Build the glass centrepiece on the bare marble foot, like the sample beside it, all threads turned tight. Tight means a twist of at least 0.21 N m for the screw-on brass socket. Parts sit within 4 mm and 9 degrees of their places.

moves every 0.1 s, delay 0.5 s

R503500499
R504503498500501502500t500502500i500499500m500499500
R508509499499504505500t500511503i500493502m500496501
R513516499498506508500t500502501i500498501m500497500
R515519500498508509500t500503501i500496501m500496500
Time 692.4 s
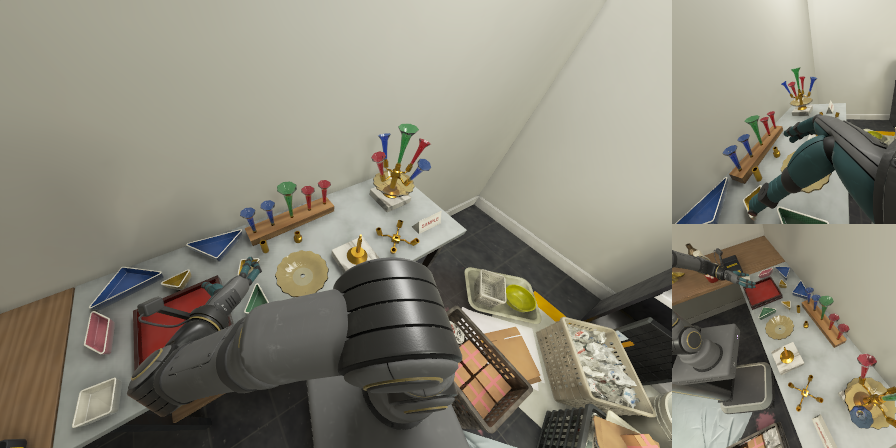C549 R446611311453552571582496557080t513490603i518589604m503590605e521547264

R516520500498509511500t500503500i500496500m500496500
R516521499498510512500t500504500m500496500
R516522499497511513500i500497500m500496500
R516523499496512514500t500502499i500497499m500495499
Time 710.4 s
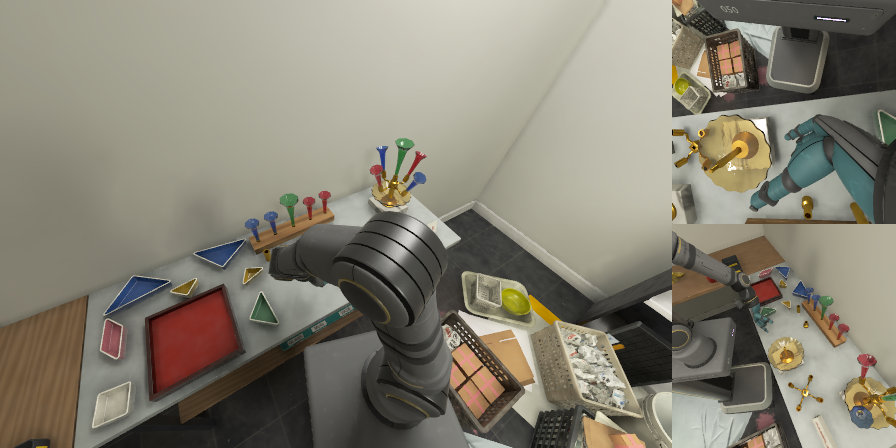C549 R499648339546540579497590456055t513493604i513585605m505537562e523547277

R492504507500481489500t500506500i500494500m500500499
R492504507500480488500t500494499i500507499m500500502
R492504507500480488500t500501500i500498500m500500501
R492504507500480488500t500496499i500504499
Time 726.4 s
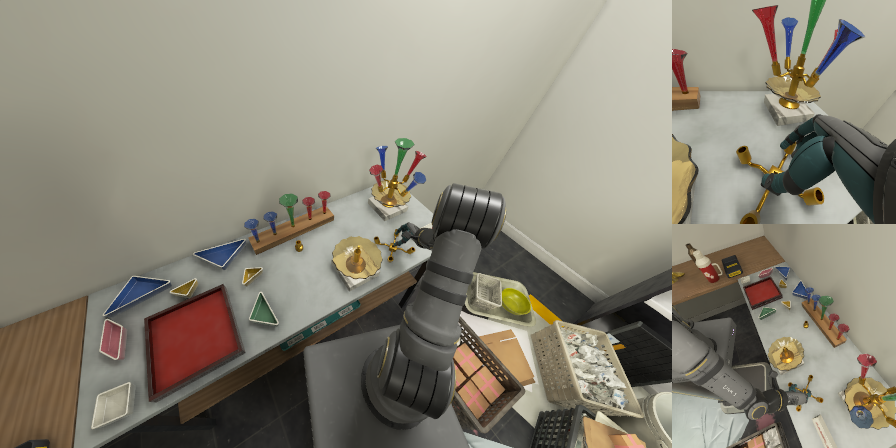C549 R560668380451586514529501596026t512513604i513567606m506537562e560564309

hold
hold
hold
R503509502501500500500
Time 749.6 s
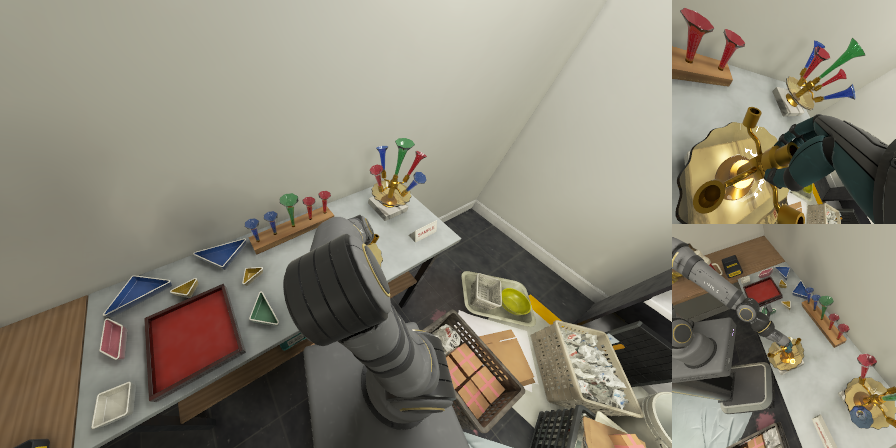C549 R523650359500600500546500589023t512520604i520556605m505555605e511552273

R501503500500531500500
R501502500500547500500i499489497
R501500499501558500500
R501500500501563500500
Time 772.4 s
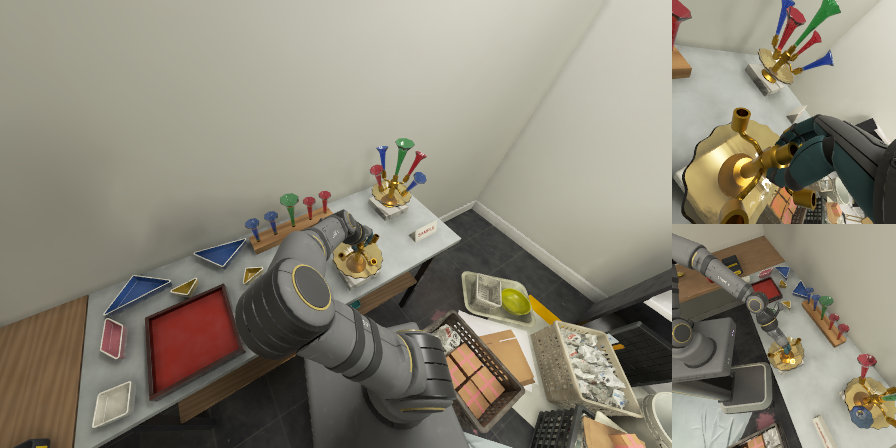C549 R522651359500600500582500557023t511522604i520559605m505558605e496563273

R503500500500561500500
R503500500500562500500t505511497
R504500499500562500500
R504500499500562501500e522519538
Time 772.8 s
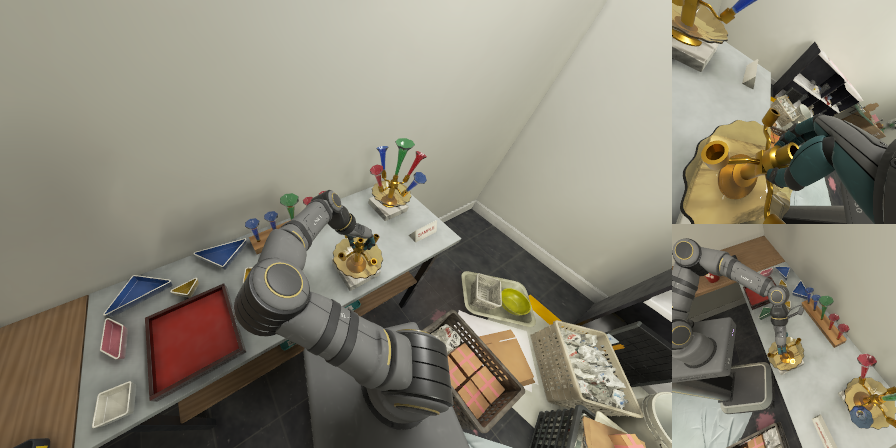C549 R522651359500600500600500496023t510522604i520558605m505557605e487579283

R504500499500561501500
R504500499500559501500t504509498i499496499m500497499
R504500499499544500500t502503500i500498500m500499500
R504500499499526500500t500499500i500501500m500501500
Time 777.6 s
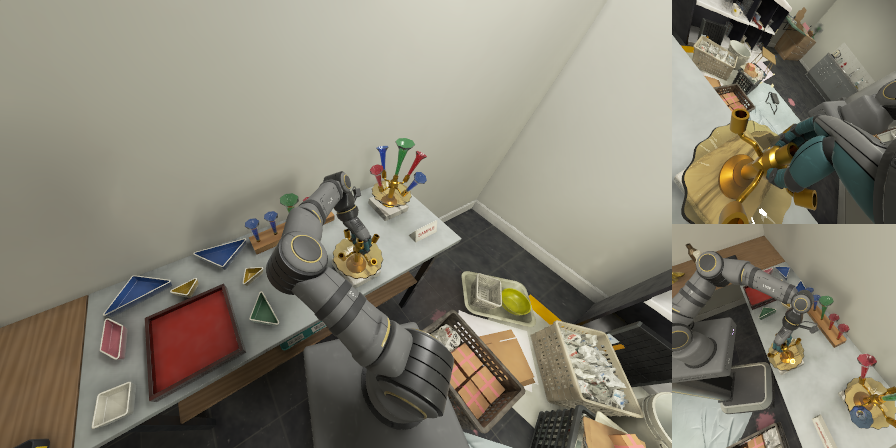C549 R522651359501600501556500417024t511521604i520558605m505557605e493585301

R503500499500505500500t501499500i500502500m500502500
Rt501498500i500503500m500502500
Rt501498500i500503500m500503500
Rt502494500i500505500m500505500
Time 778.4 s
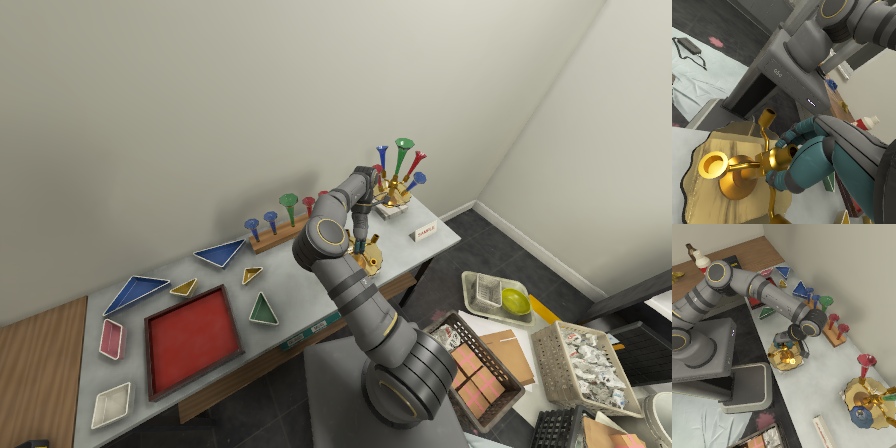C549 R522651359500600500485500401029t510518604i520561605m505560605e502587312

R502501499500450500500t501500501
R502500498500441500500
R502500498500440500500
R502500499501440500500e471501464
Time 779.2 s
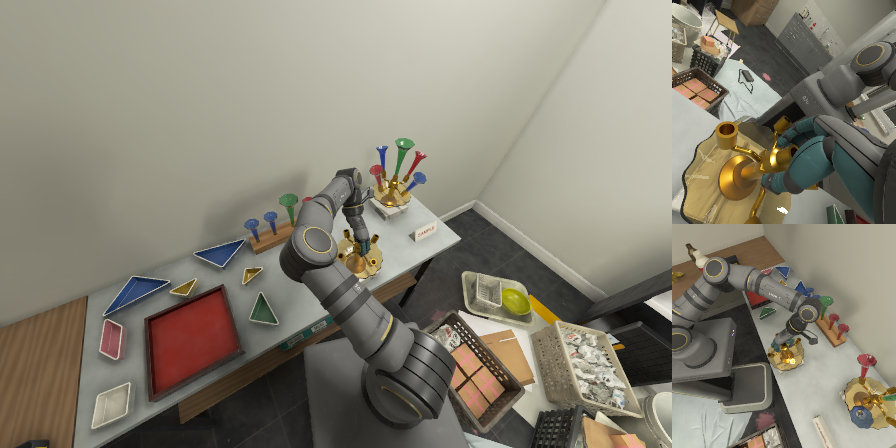C549 R522651359500600500541500409039t512513605i520565605m505566606e497588307

R502500500501440500500
R502499500501440500500
R502499500501441500500
R502499500501441500500
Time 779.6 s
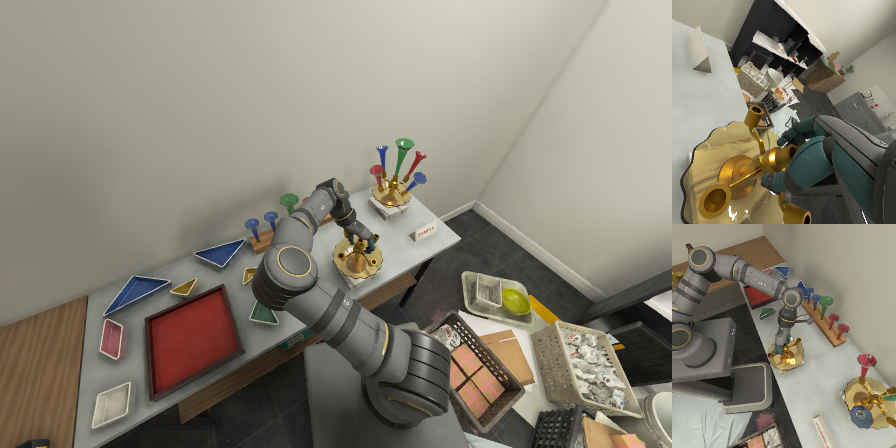C549 R522651359499600500591500459039t513513605i520565605m505566606e489583293

R503500500501441500500t500506500i500495501m500494500
R503500501501440500500t500512500i500489501m500488500
R503499501501450500500t500512500i500488500m500488500
R503498501501468500500t500503499i500499499m500498499
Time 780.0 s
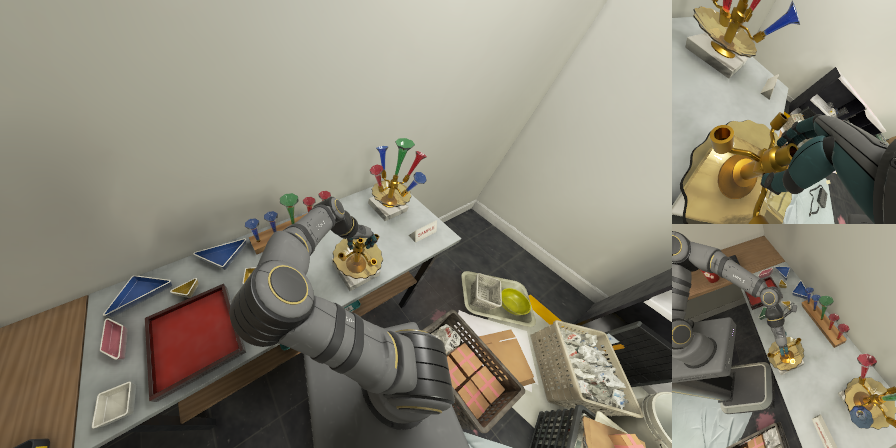C549 R522651359500600499595501530039t513513605i520565605m505566606e489573278

R502499500500496500500t500505498i499498498m500499498
R502499500500526500500t501510496i499497498m500497497
R502499500500547500500t500510497m500497498
R502498500501558500500t501511497i499494499m500494498
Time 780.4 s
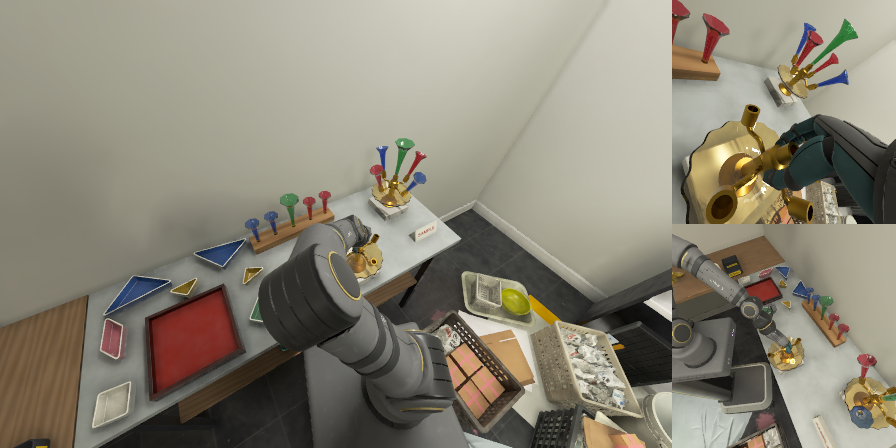C549 R522651359500600499552501586027t513520605i520560606m505559606e504557274

R502498500501560500500t501511498
R503499500501560500500t501510498
R503499500500560500500
R503499500500561500500
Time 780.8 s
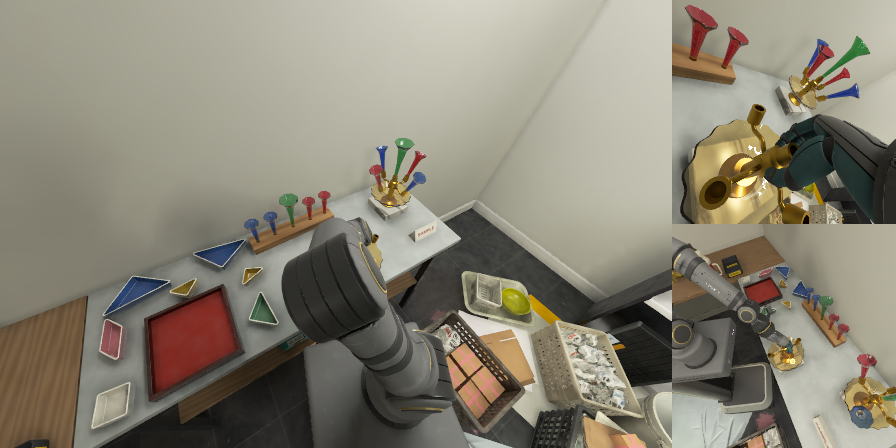C549 R522651359500600499552501586025t513521604i520559605m505559605e510553274

R503499500500561500500
R503499499500560500500
R503499499500560500500
R503499499499560501500
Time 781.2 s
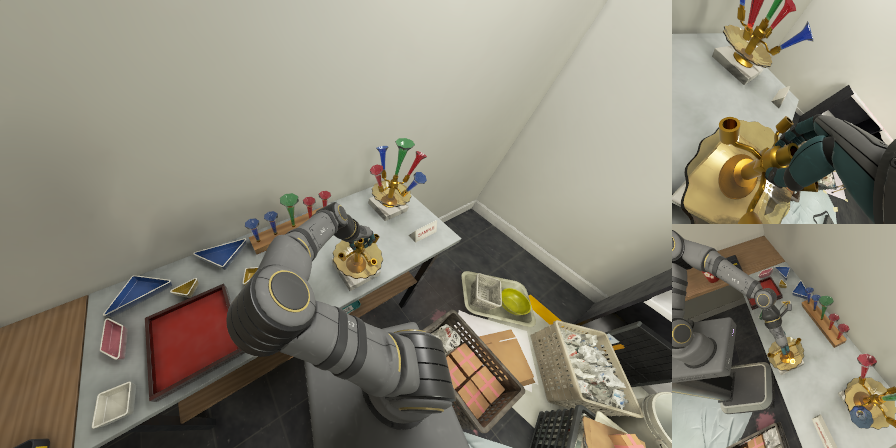C549 R522651359500600500595500530025t512521604i520559605m506559605e490571275

R503499499500561501500t503511498
R503499499500561501500
R503499499500561501500e522515532
R504499499500560501500
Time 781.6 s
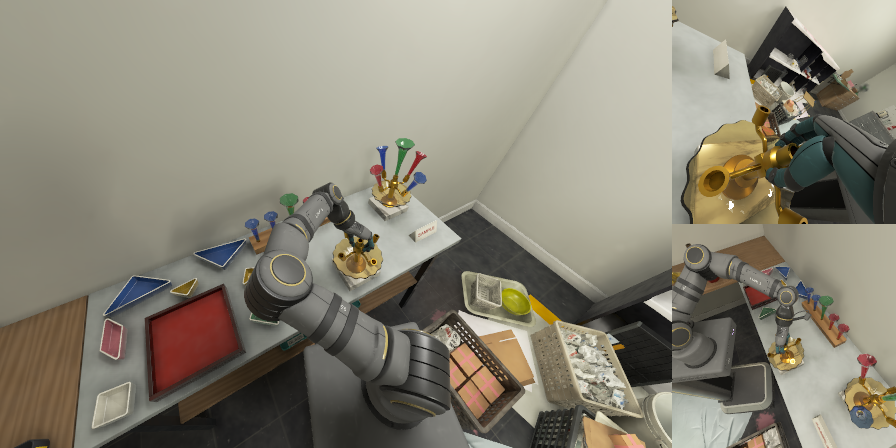C549 R522651359500600501591500458025t511521604i520559605m506558605e488583289

R504499499500549501500
R503499499500530501500
R503499498e503500503
R503499498500503500500
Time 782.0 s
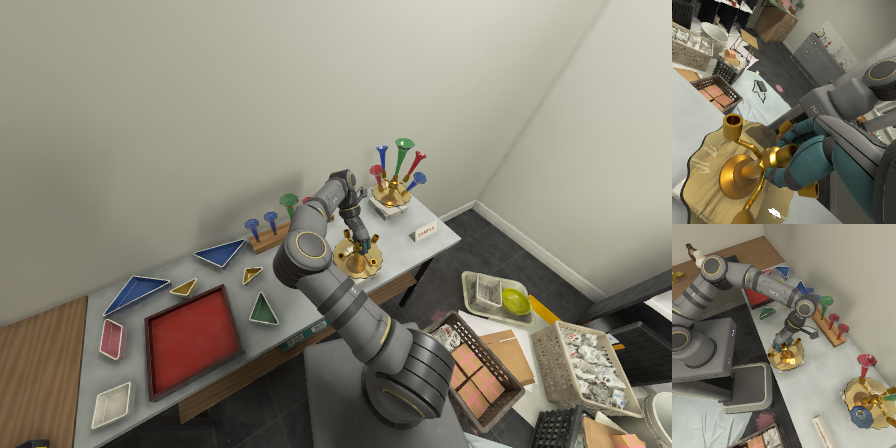C549 R522652359500600501539500408025t512521604i520559605m506558605e495587304

hold
hold
hold
R503499499501499500500t501506499i500498500m500498500
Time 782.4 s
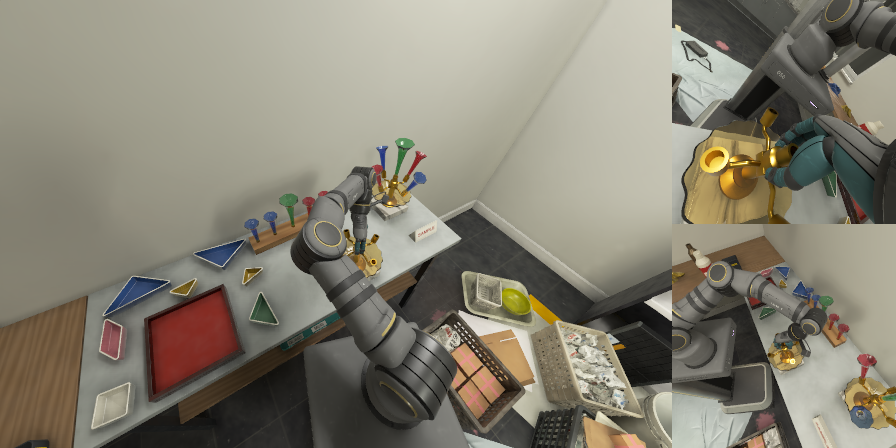C549 R521651359500600500488500401025t512521604i520559605m506558605e501589311

R503499499501498500500t500501500i500500501m500499500
R503499499500496500500t500499500i500501500m500501500
R503500499500492501500t500498500i500502500m500502500
R503500499500474501500t500498500m500503500
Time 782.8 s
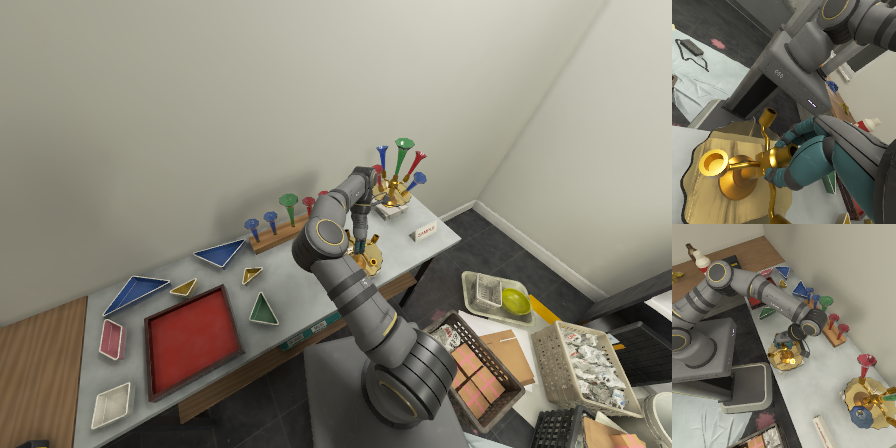C549 R522651358500600500486500401025t512520605i520558605m506558605e502588311

R502501499501454500500t500498500i500503500m500503500
R502500499501439500500t501494500i500505500m500505500
R501500499500434500500t501495500e469502466
R502500499500432500500t501497500m500503500
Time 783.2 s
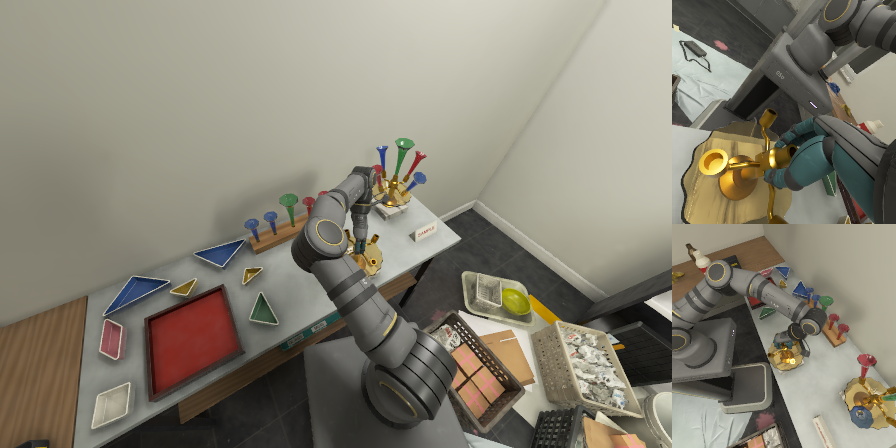C549 R522651359501600500489500401028t512519605i520559606m506559605e502587312

R502500500500432500500
R502500500501432500500
R502499500501432500500
R502499500501432500500e491482449
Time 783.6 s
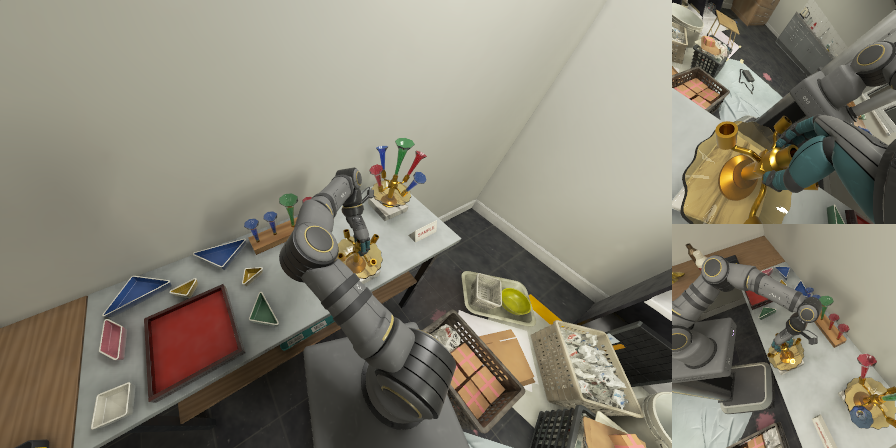C549 R522651358500600500542500409036t512515605i520563606m506563605e497586307

R502499500501432499500
R502500500501433499500
R503500500501433500500t500504500i500496500m500497500
R503500500500433500500t500510500i500491500m500491500
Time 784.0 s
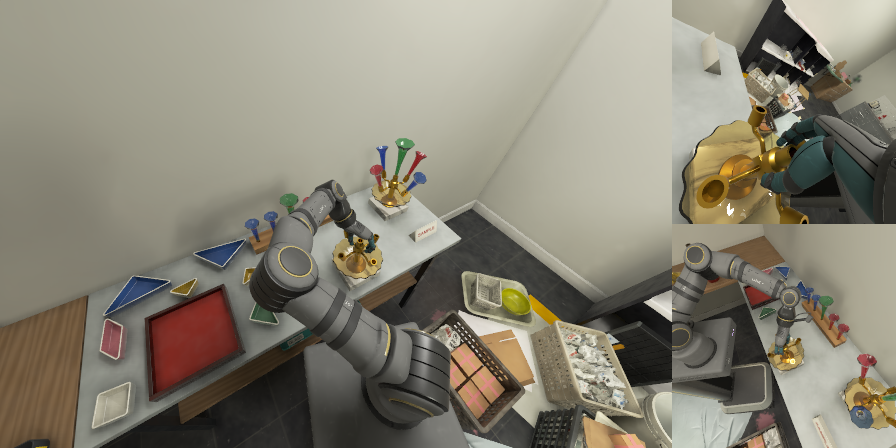C549 R522651359499600500595501468039t513513605i520565606m506565605e490581292

R503499501500436500500t500510500i500490500m500490500
R502499501501454500500t500506499i500497499m500497499
Rt500508498i499497499m499498499
R502499500501511500500m500499499
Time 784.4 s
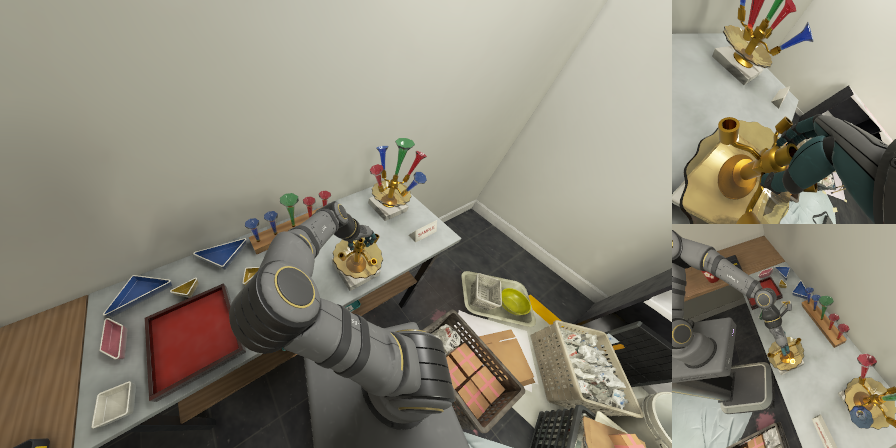C549 R522651359500600500588500548039t513513605i520565606m506565605e492569276

R502499500500537500500t500509498i499496499m500497499
R502499500500555500500t501509498i500495499
R502499500501560500500t502511498i500494499m500496499e432564502
R503499500501561500500
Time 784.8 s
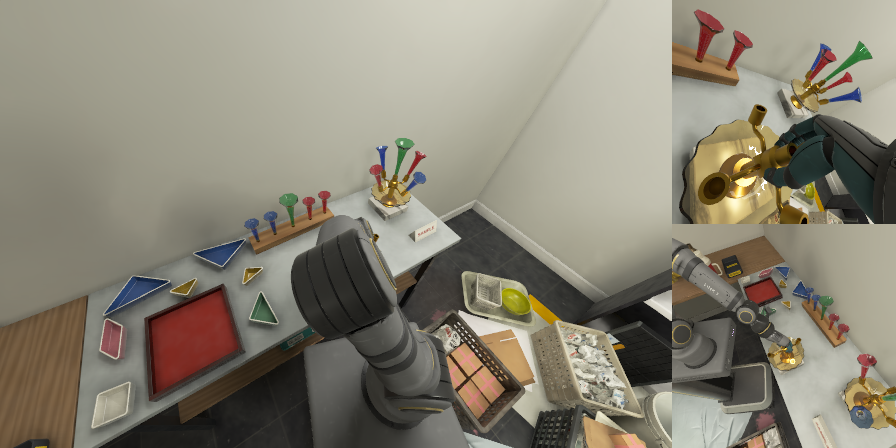C549 R522651359500600499538500593026t513520605i520559606m506558605e512551275

R503499501501561500500
R503500500500561500500t503512497
R503500500500561500500
R503500500500561500500
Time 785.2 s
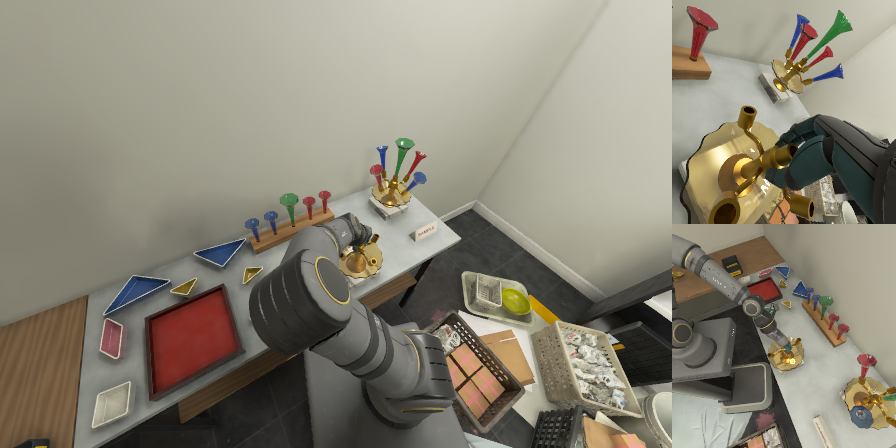C549 R522651359500600499572501569024t511521604i520559605m506558605e501559273

R503500500500562500500
R503500500500562500500
R504500499500561501500
R504500499500561501500
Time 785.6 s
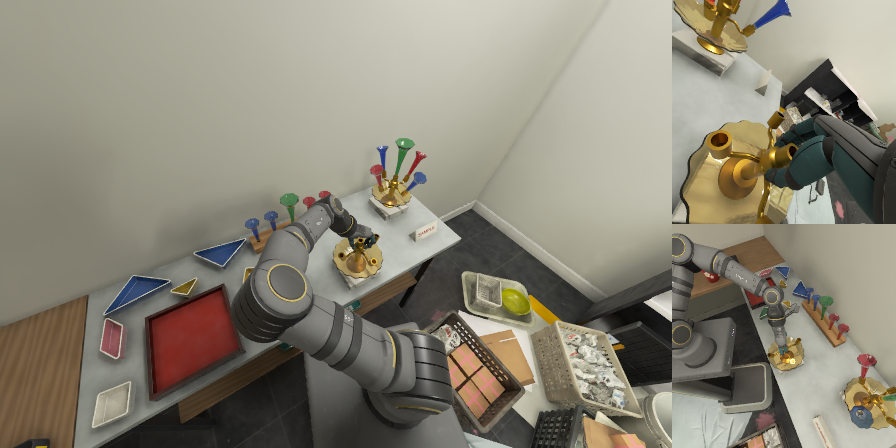C549 R522651359500600500600500504024t511521605i521558605m506557605e489574280

R504500499500561501500t505511497i498494498e521519536
R504500499499562501500
R504499499499558501500
R503499499499541501500
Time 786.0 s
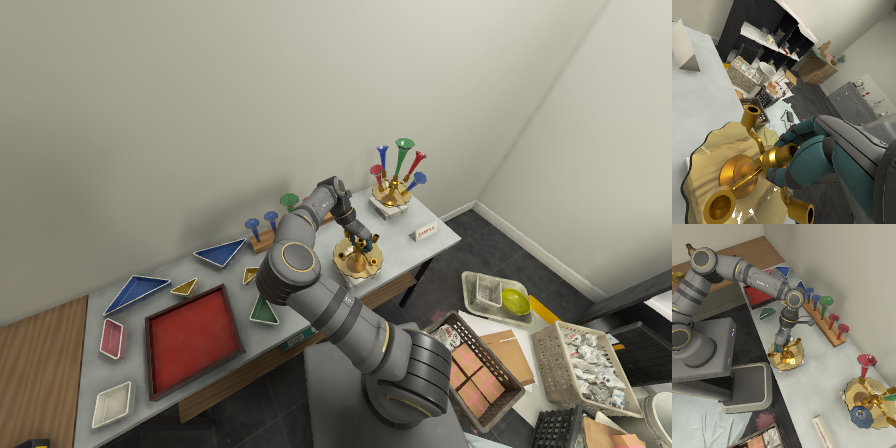C549 R522651359500600501576500435024t511521604i521558605m506558605e490584296

R503499498500521500500
R503499498500507500500
hold
hold
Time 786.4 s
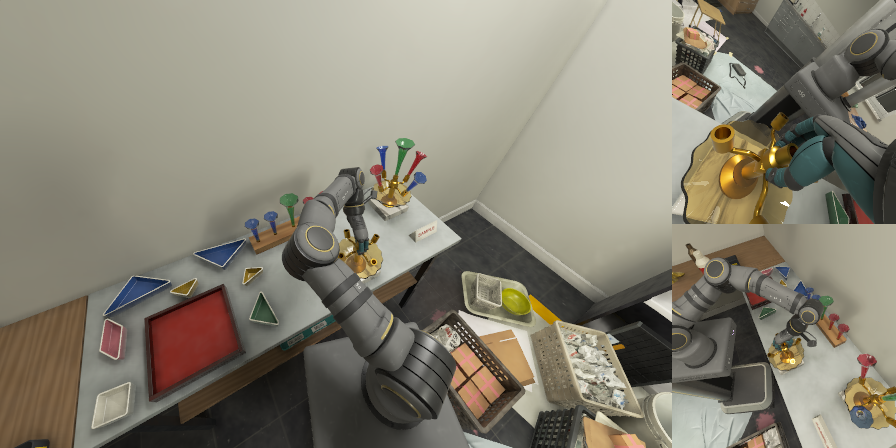C549 R522651359500600501513501401024t512521604i520558605m506557605e498588308

R504499498500499500500t503509498i500496499m500498499
R504499498500498500500t501503500i500499500m500499500
R504499498500497500500t500499500i500501500m500501500
R504500499501493500500t500499500i500502500m500502500
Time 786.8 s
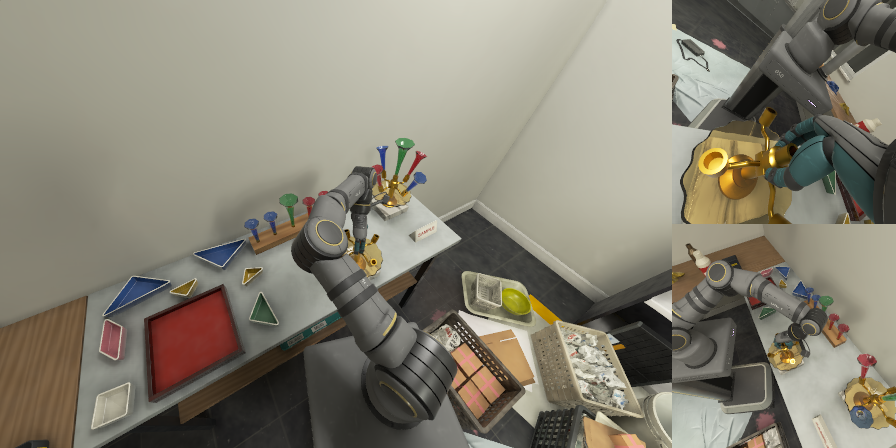C549 R521651359500600500487500401024t512520604i519558605m505557605e502588311

R503500499501477500500t500499500i500502500m500502500
R503500499501459500500t501499500i500503500m500503500
R502500499500446500500t501495500i500506500m500506500e474508478
R502500499500441500500t501495500i500505500m500506500
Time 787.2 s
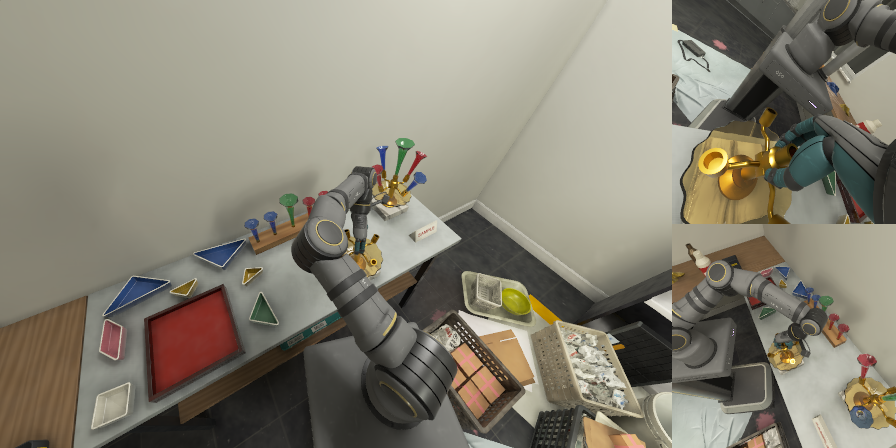C549 R522651358500600500488500401026t512519605i520558605m505557605e502588311

R501501499500440500500
R501500500500440500500
R502500500500440500500i500501500
R502500500500441500500
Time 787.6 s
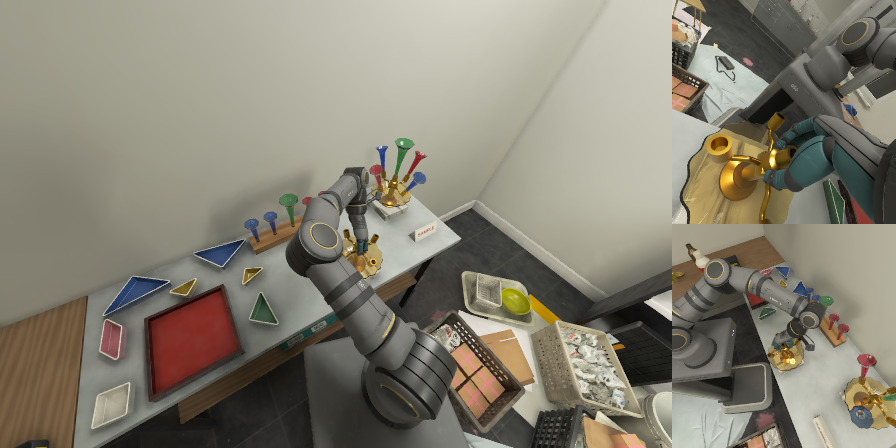C549 R522651359500600500520500402030t512517605i520561605m505560605e499587309

R502500500500441500500e485489454
R502500500501441500500
R502499500501440500500
R502499500501440500500t500504500i500498500m500497500
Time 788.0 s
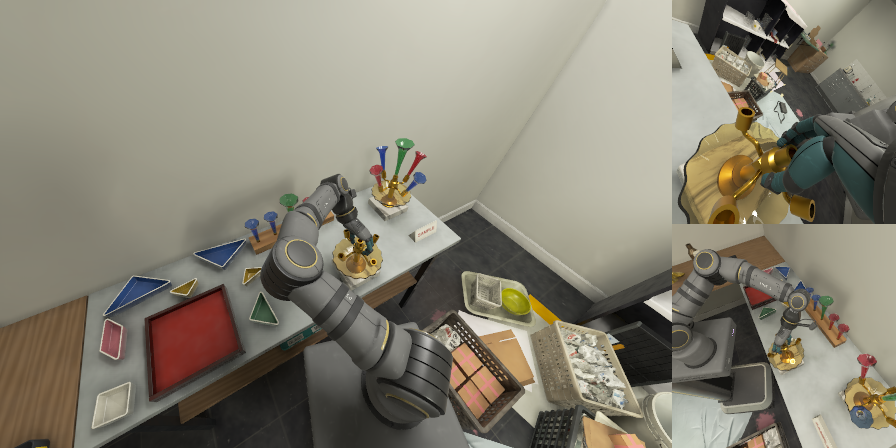C549 R522651359500600500580500440039t513513605i520565605m505566605e491585298

R502500500500440500500t500509500i500492500m500492500
R503500501501444500500t500513500i500488500m500488500
R503500501501459500500t500506499i500494500m500494500
R503499501501480500500t500503499i500500499m500500499
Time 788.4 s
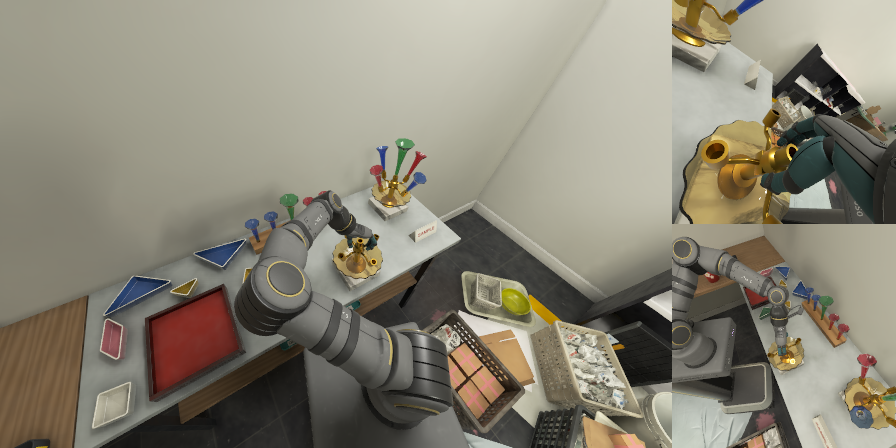C549 R522651359499600500600501507040t513513605i520565605m505566605e488577283

R502499501500512500500t500507498i500499499m500500499
R502499500500538500500t500511497i500497499m500498498
R502499500501555500500m500497499
R502500500501561500500t503512497i499495499m500495499
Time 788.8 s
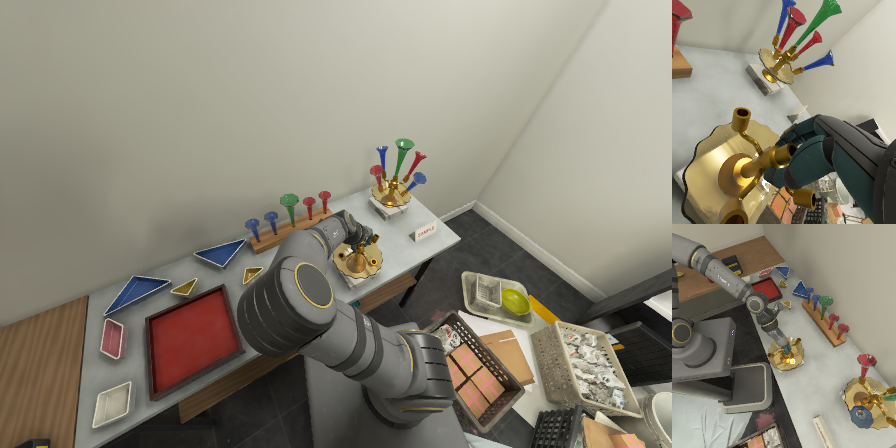C549 R522651359500600499576501565027t513520605i520560605m505559605e497563273

R503500501500563500500t503511498
R503500501500563500500
R503500500500563500500t504511498
R503500500500563500500
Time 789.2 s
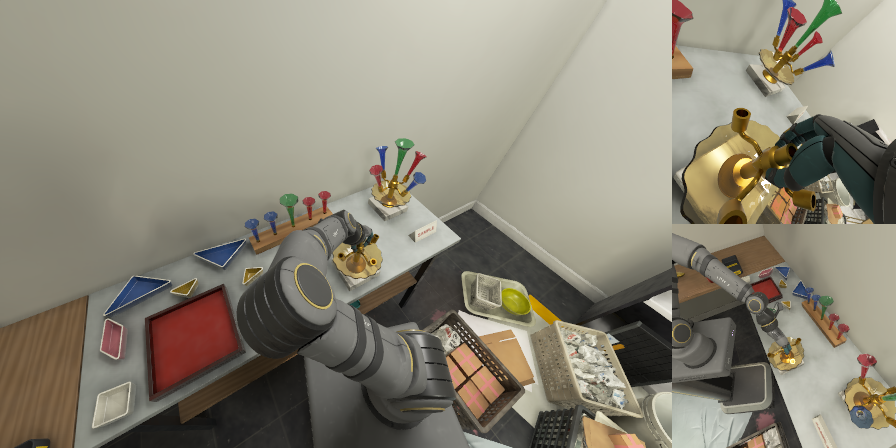C549 R522651359500600499581501559024t511521604i520559605m505558604e497563273

R503500499500563500500
R503500499500563500500
R503500499500563500500
R504500499499563501500e523520538
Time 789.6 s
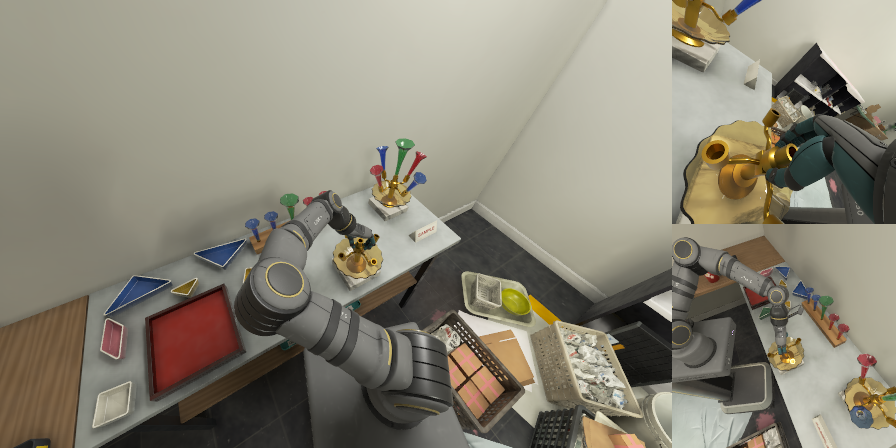C549 R522651359500600500599500488024t511521604i520558605m505557605e488578283

R504500499499563501500
R504500499499559501500
R503500499499542500500t505512497
hold
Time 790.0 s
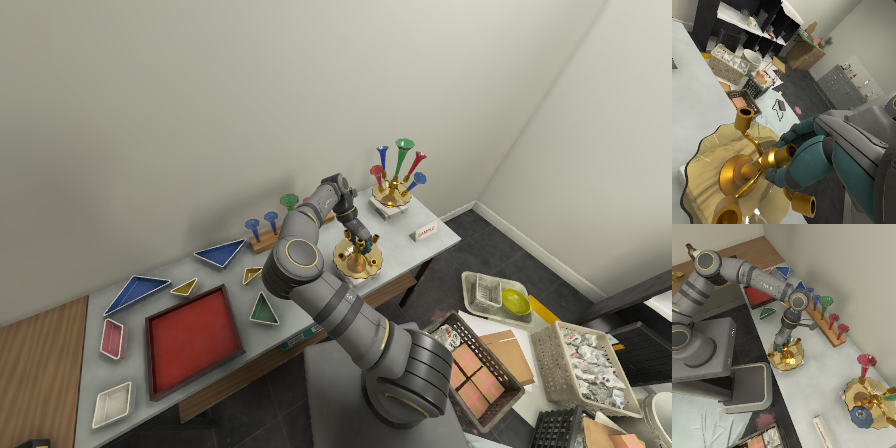C549 R522651359500600501565501424024t511521604i520558605m505557605e492586299

R503500498
R503500498500502500500
hold
Rt503508498i500497500m500497499
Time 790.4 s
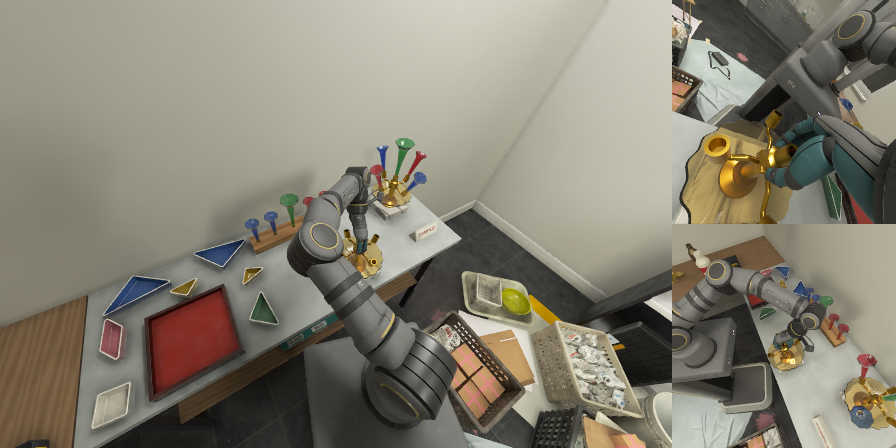C549 R522651359500600501498501400024t511521604i520558605m505557605e500588310

R504500498500500500500t501503500i500499500m500499500
R504500498500498500500t500499500i500501500m500501500
R503501498500497500500t500499500
R503501498500493500500t501499500i500502500m500502500
